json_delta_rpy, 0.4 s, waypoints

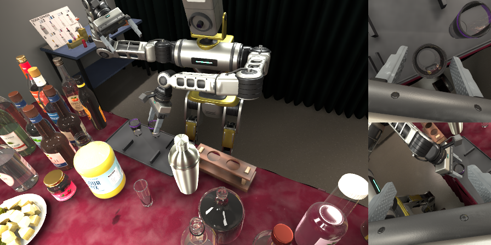R 282 -250 364, 32 75 -58, 83 -52 -20, 110. L 403 -135 71, 31 -31 -90, -71 -70 0, 65. Base. Camera 965 272 694, -66 -31 -68, -35 93 -9

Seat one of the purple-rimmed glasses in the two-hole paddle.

{"right": {"position": {"x": -0.1, "y": 0.0, "z": 0.0}}, "left": {"position": {"x": 0.3, "y": -0.8, "z": -2.5}, "grip": 0.40}, "base": {"forward": -0.1, "left": 0.0, "turn_left": 0.0}}
